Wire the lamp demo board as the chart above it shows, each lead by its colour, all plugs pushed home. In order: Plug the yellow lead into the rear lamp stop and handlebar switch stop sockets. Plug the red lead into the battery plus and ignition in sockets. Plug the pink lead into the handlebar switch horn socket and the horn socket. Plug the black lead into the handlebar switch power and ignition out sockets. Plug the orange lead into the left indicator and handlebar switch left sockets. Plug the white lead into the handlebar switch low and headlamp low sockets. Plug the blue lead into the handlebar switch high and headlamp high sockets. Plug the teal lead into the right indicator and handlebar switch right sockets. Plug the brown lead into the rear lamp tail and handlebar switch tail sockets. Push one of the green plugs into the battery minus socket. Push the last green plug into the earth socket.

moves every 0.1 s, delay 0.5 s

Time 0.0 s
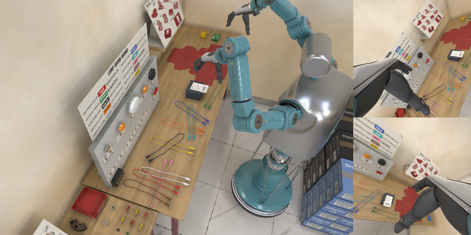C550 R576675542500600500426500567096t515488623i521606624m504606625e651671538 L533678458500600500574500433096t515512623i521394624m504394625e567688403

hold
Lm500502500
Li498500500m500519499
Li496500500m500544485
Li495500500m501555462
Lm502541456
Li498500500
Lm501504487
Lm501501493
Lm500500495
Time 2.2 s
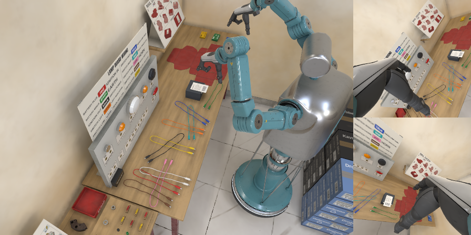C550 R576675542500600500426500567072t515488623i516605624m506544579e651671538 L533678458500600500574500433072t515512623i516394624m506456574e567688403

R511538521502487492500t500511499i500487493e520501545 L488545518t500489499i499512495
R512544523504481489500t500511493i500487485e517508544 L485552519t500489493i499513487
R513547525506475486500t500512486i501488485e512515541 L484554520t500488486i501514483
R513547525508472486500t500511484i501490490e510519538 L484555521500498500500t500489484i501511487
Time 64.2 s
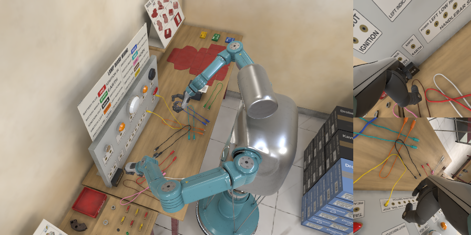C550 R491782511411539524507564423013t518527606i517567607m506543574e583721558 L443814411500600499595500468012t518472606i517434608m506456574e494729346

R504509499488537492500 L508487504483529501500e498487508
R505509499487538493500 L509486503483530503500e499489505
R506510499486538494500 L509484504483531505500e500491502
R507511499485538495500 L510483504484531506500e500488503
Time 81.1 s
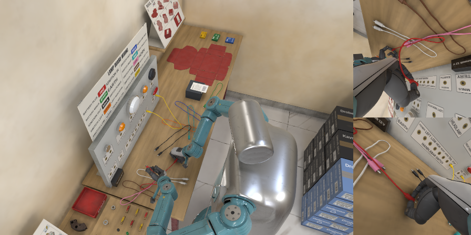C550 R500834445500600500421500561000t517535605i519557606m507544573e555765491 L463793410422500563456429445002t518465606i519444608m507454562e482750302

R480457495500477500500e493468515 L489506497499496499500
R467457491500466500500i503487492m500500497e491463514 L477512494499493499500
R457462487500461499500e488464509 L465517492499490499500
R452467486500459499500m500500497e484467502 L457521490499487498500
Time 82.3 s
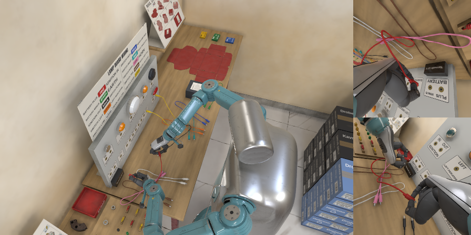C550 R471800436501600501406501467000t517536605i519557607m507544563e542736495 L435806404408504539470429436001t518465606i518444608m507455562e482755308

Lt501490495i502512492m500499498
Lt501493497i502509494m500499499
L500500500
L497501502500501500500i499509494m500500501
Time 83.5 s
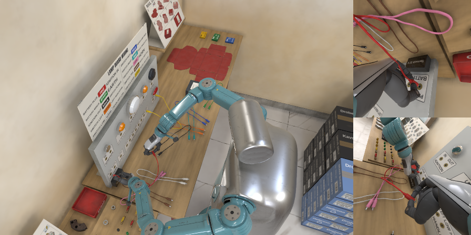C550 R467798434500600500412500452000t518536605i519557607m507545563e541735494 L418808407406505534473429435002t518466606i519444608m507454562e481754318

R500500500 L494500501t501491496i502511494
L493500501t501489494i502512492
L492499501t502487494i502514491
L491499502t503485492i501516489
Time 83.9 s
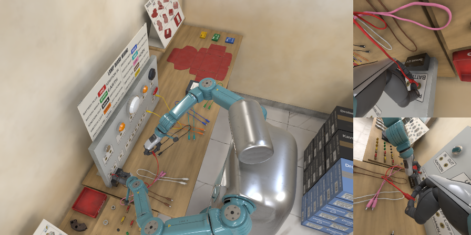C550 R467798434500600500412500452000t518536605i519557607m507545563e541735494 L417808408406505534472429435002t518466606i519444608m507454562e480754319

L490499502t503483491i502517488
L489499502i504518488
L489499502t502482490
L490500501
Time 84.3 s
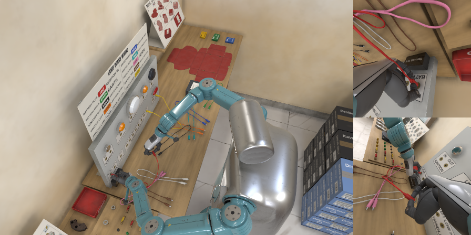C550 R467798434500600500412500452000t518536605i519557607m507545563e541735494 L416808408406506534472429435002t517465605i521444608m507454562e480754320

hold
Rt502513494i503487491
hold
hold
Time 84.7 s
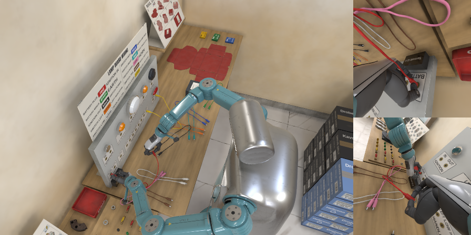C550 R467797434500600500412500452000t518536605i519557607m507545563e541735494 L414808409406506535472429435002t518466606i519444607m507454562e480753321

L495500500
L498500500
L500500500
L501500500
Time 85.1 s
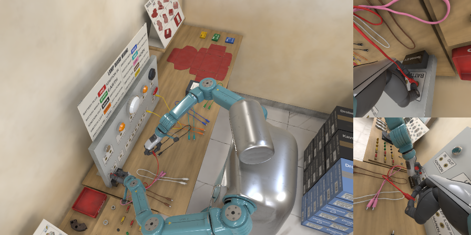C550 R467798434500600500412500452000t518536605i519557607m507545563e541735494 L414808409406506535472429435002t518466606i519444607m507454562e480753321

hold
Lt502485491i503514491
Lt501489494i502511494m500500499
Lt501492496i502508496
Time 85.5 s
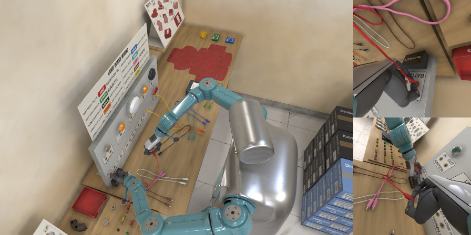C550 R467798434500600500412500452000t518536605i519556607m507545563e541735494 L414808409406506534472429435002t518466606i519444607m507454562e480753321

Lt500494497i501506497
Lt500498499i500502499m500500501
Lt500501500i499500500m500500501
Lt500502500i500499500
L500500500t500502500i500498500
Lt500503500i500497499
Lt500506500i499493499m500501502
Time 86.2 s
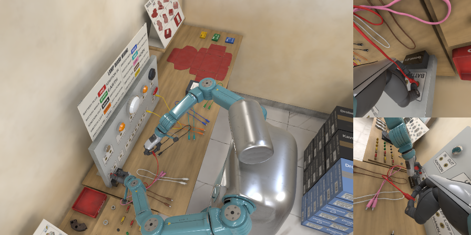C550 R467798434500600500412500452000t518536605i519556607m507545563e541734494 L414808409406505534472429435002t518466606i519444608m507454561e480753321

Lt500506500i499492500m500502506
Lt500503500m500502507
Lm500501507
Lt500499500m500500506
hold
L503499500
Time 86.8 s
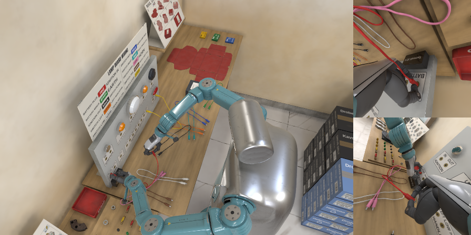C550 R467798434500600500412500452000t518536605i519556607m507545563e541735494 L414808409406505534472429435010t518472606i518438607m507455563e480753321

L513495500m500500501
L524491499
L537484498
L545478496501502501500
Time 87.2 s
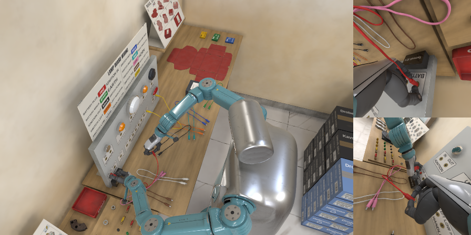C550 R467798434500600500412500452000t518536605i519556607m507545563e541735494 L414808409406505534472429435013t518473606i517434608m507457572e480753321

L547472493501505501500
R501499501500499500500 L547467491501508501500
R505494505500496500500 L548467499500511501500
R511488509500493500500 L549472509500512501500e497485493
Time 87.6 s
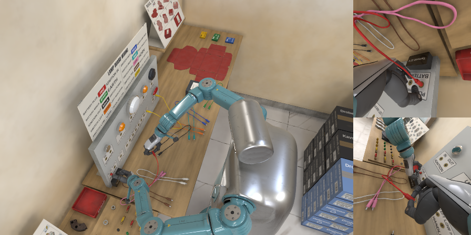C550 R467798434500600500412500452000t518536605i519556607m507545563e541735494 L422805408406506534472429435013t518473606i517434608m507457574e480752315

R515484513500490500500 L549478521501513502500e495490507
R517483514500489499500 L549483529501513502500
R515485512500489499500 L548486533501513501500
R511488509500491499500 L546488534501513501500
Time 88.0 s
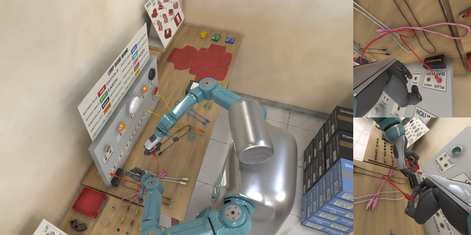C550 R467797435500600500413500451000t518536605i519556607m507545563e542734495 L442793406409504542467429437013t518473606i517434608m507457574e480746304

R506494505500495500500 L542489531501513501500
L537490528501512501500
R500500500 L528493521501510500500
R500500500499500499500 L520495515501507500500
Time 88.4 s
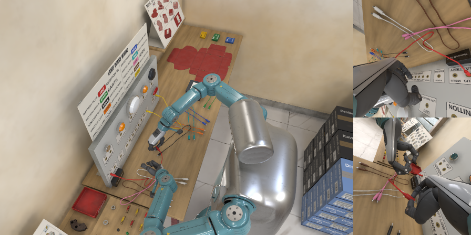C550 R474791440500600500421500439000t518536606i519556607m507545563e548730500 L464783416419502559458429444013t518473606i517434608m507457574e478744311

Rt502512494i503486490 L511497508
R500500500500500500500
hold
hold
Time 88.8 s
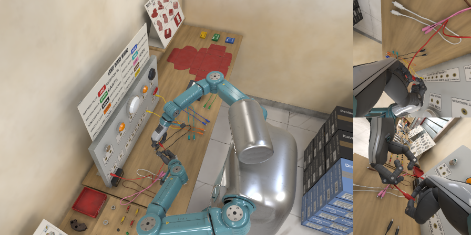C550 R476788442500600500425500434000t518536606i519556607m507545563e550729502 L482779430431500572449429451013t517473606i517434608m507457574e477743321

L495509506501499501500
L490516512502498502500
L487517515503498503500
L486515516503498503500
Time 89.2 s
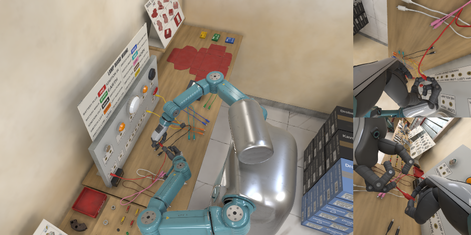C550 R476788442500600500425500434000t518536606i519556607m507545563e550730502 L486778433434499575447429453013t517473606i517434608m507457574e477743324

L488510513502499502500
L491505510
L494501506
hold
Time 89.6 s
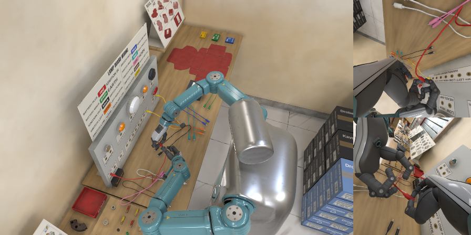C550 R476788442500600500425500434000t518536606i519556607m507545563e550730502 L483782436433497574449429450013t517473606i517434608m507457574e478749326

hold
hold
Lt500495500i500505500
hold
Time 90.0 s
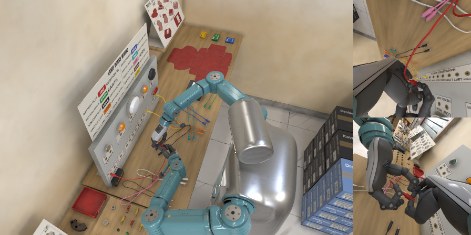C550 R476788442500600500425500434000t518536606i519556607m507545563e550730502 L478786441432493573452430448013t517473606i517434608m507457574e480751329

Li500505500
Lt500498500i501505500
Li501505500
Lt500498500i501505500
Lt500497500i500505500
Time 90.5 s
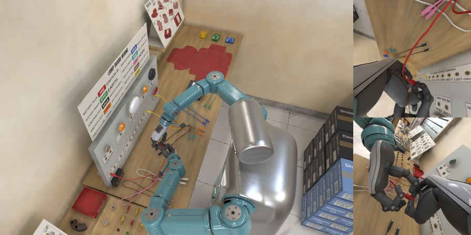C550 R476788442500600500425500434000t518536606i519556607m507545563e550730502 L478785441432493573452429448008t517469606i518437608m507457574e480751329

Lt500499500i500501500
Lt501494497i501507496m500500499
R500500500 Lt502487492i503513491m500500497
Lt502482488i504518487
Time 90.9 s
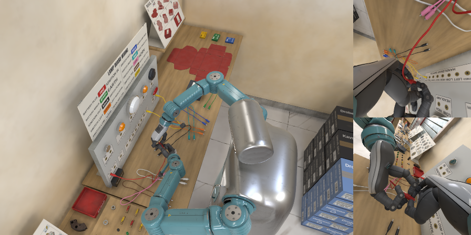C550 R476788442500600500425500434000t518536605i519556607m507545563e550730502 L478785441432493573452429448003t517467607i519442608m507457574e480751329

Lt502483490m500500497
Lt502482489i504519487m500500497
Lm500500497
Lm500500497
Lm500500497
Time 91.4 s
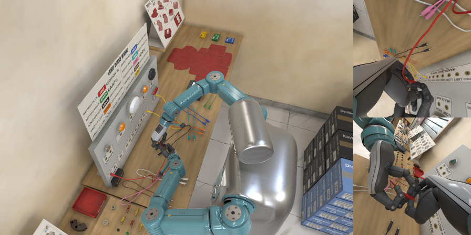C550 R476788442500600500425500434000t518536605i519556607m507545563e550729501 L478785441432493573452429448000t518465606i518443608m507457572e479751329

hold
Rt501506498i501492496 Lm500500497
Rt500499500i500499500
Ri500501500
Rt500499500i500502500 Lm500499498
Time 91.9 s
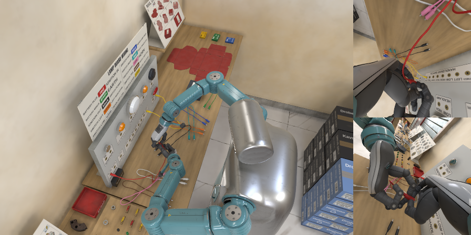C550 R476788442500600500425500434000t518536605i519556607m507545563e550729501 L478785441432493573452429448000t518465606i519443608m507456567e479751329

Rt500498499i500502499
Rt500497501i500502499
Rt500493500i499507500m500499504
Rt500495501i499507501m500499506
Ri499505501m500500506
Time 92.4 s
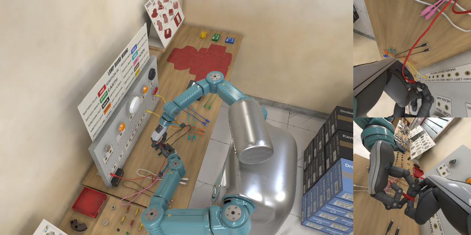C550 R476788442500600500425500434002t518535606i519558607m507545563e550729501 L478785441432493573452429448000t518465606i519443608m507456564e479751329

Rm500500506
Rm499500506
R500499500
R500491500
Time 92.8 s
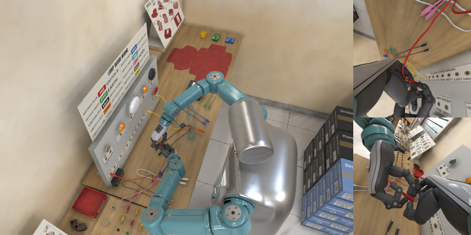C550 R476788442500600500425500434011t518529606i518565607m507544566e550730502 L478785441432493573452429448000t518465606i519443608m507455562e480751329

R500478500m500500501
R498471499500506500500
R494471497500516500500e498480499
R491475494500527500500 L495499496500498500500
